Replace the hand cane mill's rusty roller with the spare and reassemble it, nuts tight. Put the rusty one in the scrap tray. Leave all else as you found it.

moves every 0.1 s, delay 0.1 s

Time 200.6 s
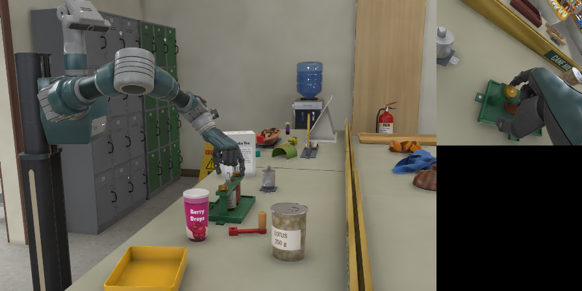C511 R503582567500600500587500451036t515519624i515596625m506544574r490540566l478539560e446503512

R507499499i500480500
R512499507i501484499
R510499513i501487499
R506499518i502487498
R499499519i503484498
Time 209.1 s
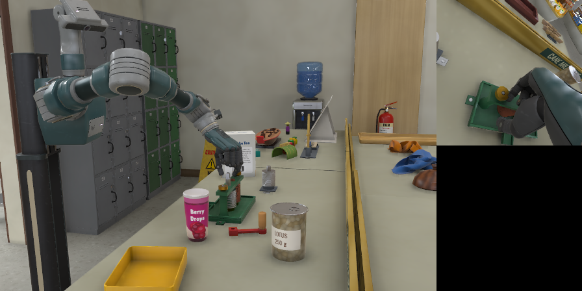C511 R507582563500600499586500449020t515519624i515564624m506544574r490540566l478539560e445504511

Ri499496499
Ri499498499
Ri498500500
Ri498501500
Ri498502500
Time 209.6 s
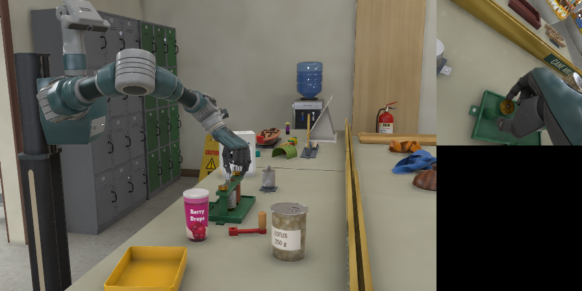C511 R512582566500600500587500451021t515519624i515567624m506544574r490540566l478539560e447504513

Ri498503500
Ri498504501
Ri499504501
Ri500504501
R496499506i501503500
R489499517
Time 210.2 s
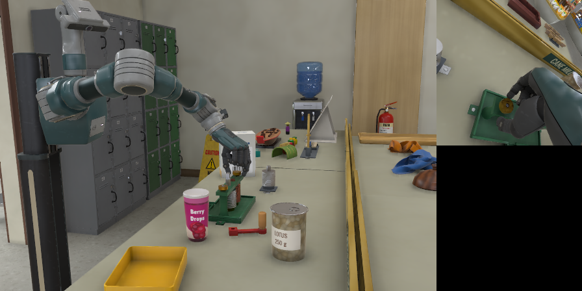C511 R511582565500600500587500450024t515519624i514572625m506544574r490540566l478539560e446504512

R485499522
R486499517
R486499507i500492500
R485500496i499490499
R487500488i498491499e492497490
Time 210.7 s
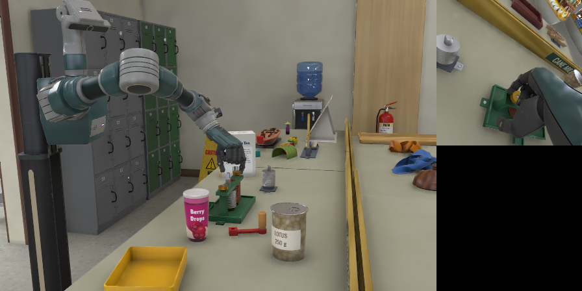C511 R506581573501600500587500451027t515519624i517579626m506544574r490540566l478539560e448504515

R491501481i498494499
R498500482i497503500
R506501488i498507501
R511501496i498510501
R513501505i498511502
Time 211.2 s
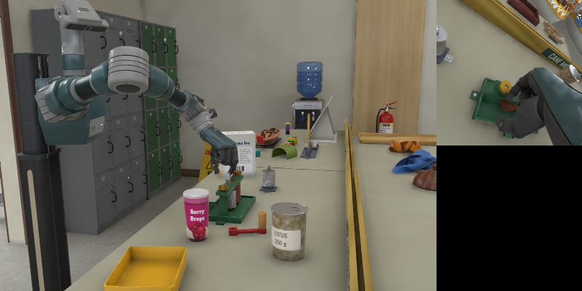C511 R503581565500600500587500450020t515519624i515564624m506544574r490540566l478539560e444503510

R515500508i499511502
R518499504i500505501
R514500497i501499500
R507499495i501497500
Ri501496499
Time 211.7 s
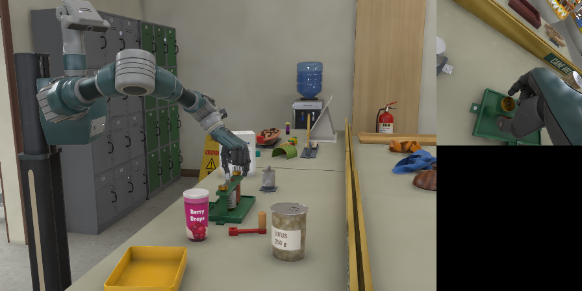C511 R511582566500600500587500451027t515519624i514579626m506544574r490540566l478539560e447504513

hold
hold
R500499501500492500500t500504500i500495500
R499499501500486500500t500510500i500490500e493499491
R499499500500489500500t500511500i500489500
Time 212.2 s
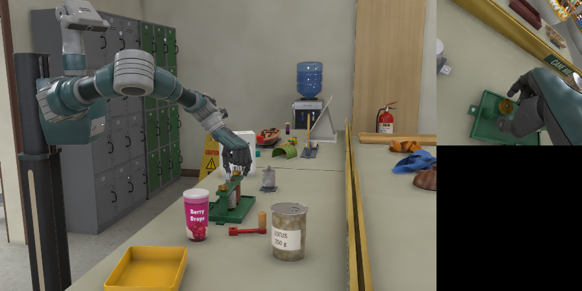C511 R512581565500600500589500454024t515520624i515574625m506544574r490540566l478539560e446505511

Rt501511500i501489500
Rt501505500i501494500
Rt501506498i501494498m500500499r500500499l501500499
R499498501t502513495i502487495m500500497r500500497l501500497
R499497501t502518493i503482493
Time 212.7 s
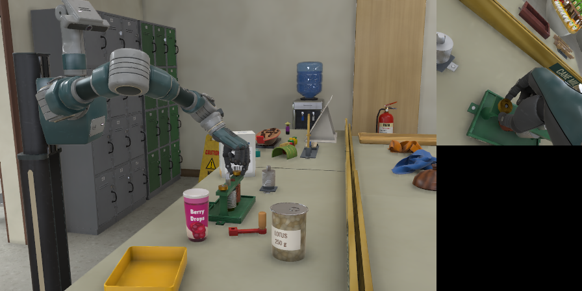C511 R511581565500600500593500463012t515528625i515565626m506544574r490540566l478539559e444504509

R499496501t502518494m500500497r500500497
Rt502520494i503482494m500500497r500500497l501500498
Rm500500497l501501498
Ri502482494m500500497r500500497l501501498
R499497501m500500497r500500497l500500498
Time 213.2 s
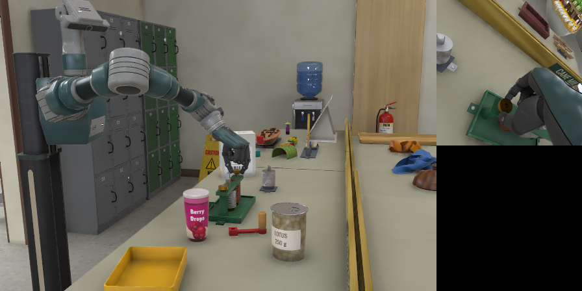C511 R511580565500600500593500463011t515529624i516564625m507544569r490540561l479540555e444504509

R499486502
R496476505500502500500m500500497r500501497l500500498
R485483517500505500500
R475499531500507500500m500500497l500501498e512494519
R470516538499508500500e519500527
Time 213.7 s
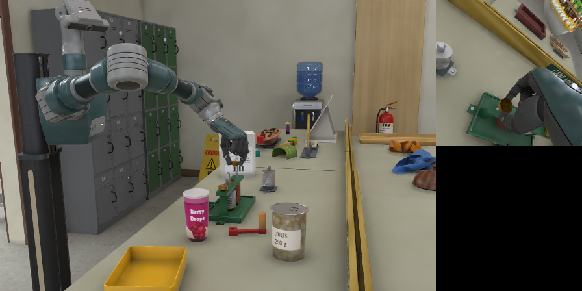C511 R509574568500600500592500460011t515529624i515565625m507544565r491541558l479540553e444501510

R470527537499508500500t503519494m500501498r499501499e522508530
R471535534500509500500e523515531
R473537532500509500500r499501499l500501499e523521533
R477540527500508500500e521527532
R483541520500507500500e516527526
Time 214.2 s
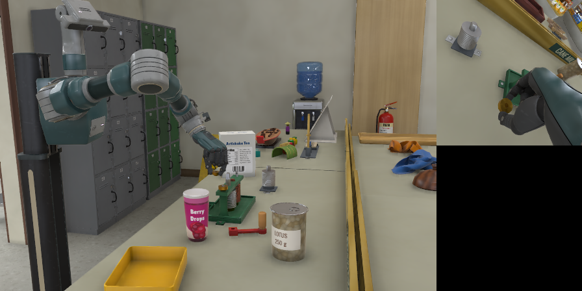C511 R494588586500600500584500446011t515529624i515565625m507545563r490542556l479541551e455505527

R490534511500505500500e510522516
R496524505e505517507
R499512501e502509502
Re501503501
hold
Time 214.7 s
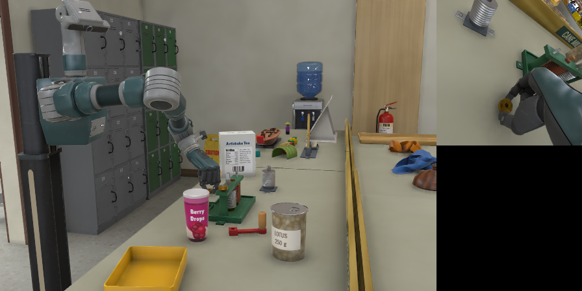C511 R489603592500600500580500440011t515529624i515565625m507545563r490542556l478542551e460516535

R499502501500500500500
hold
Rt501514496i502486496r500501500
R500501500t500505499i501495499
R500500500t500499500i500501500r500499500
Rt500499500i500501500r500499500
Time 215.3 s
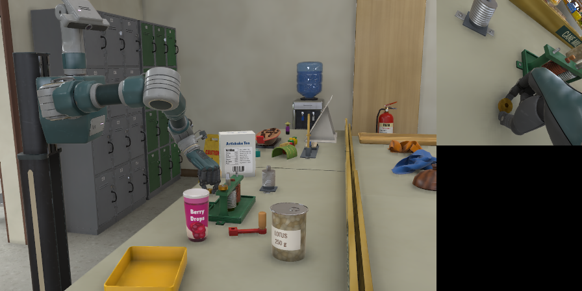C511 R489603592500600500580500440011t515529624i515565625m507545563r490543556l478542551e460516535

R499498501t500498500i500502500
R498488501t500497500i500502500
R499475499500501500500t500494500i500506500m500499502r500500501l500499501
R501463492500504500500t500494500i500506500m500499506r500498503l500499503e492477488
R502458483500507500500m500498507r500499506l500499503e488473483
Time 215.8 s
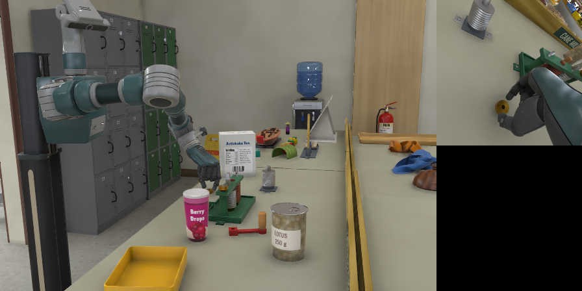C511 R489596591500600500579500439019t515523624i515570625m507544564r490542557l478541551e459510532

R504459472500508500500m500499507r500499504l501499506
R505465463500509500500m500500506r500500503l500500504
R507471458500509500500r500500502l500500502
R507475456499509500500r500500502l500500502e477488468
R507479454499509500500r500500502e476490469
